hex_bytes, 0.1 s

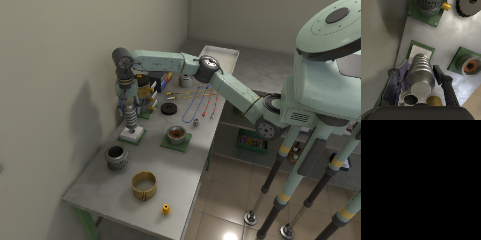R -204 670 816, 0 100 0, 100 0 2, 57. Base. Camera 822, 2 66 75, 100 -3 0

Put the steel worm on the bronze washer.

7DA8F07948008008009A2800800800
